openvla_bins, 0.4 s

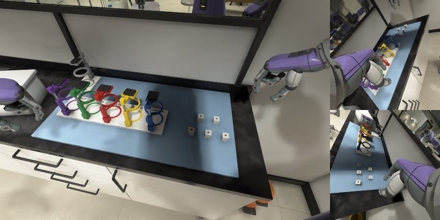R 287 -48 432, 0 66 75, -73 -51 45, 17, tips 15 24 124, 16 69 125, 6 44 74, -10 40 66. L -325 27 357, -3 63 78, -76 50 -42, 17, tips 15 -24 124, 15 -70 125, 6 -43 74, -10 -40 66. Base. Head -14 49. Camera 496, 0 -66 -75

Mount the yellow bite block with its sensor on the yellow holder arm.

128 128 128 128 128 128 45 128 128 128 128 128 128 128 128 128 128 128 128 62 162 104 124 80 65 46 128 128 128 128 128 128 128 128 128 128 128 128 128 128 128 128 128
